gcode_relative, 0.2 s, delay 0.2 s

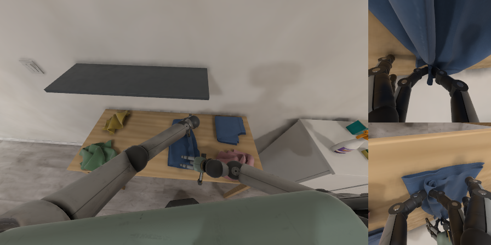R 383 -98 36, 44 25 -86, 10 94 33, 1, tips 0 -14 145, 23 77 146, 0 4 147, -23 78 145. L 687 -88 41, 61 6 -79, 12 98 17, 0, tips 0 11 145, 23 -76 146, 0 -6 148, -23 -79 145. Base. Head -6 52. Camera 127 -9 768, 61 -6 -79, -10 -99 0

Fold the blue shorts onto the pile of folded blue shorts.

T1 G91 G1 X0.0 Y0.4 Z0.4 A0.0 B0.0 C0.0 S49.5
T1 M100 (thumb) 0.0 -27.6 2.4
T1 M100 (index) 0.0 11.1 -7.3
T1 M100 (middle) 0.0 37.2 4.8
T1 M100 (ring) 0.0 12.6 -8.7
T2 G91 G1 X0.0 Y-0.6 Z0.8 A-0.7 B0.2 C-0.1 S33.3
T2 M100 (thumb) 0.0 35.4 8.4
T2 M100 (index) 0.0 -13.6 -8.6
T2 M100 (middle) 0.0 -47.5 15.8
T2 M100 (ring) 0.0 -11.9 -8.2
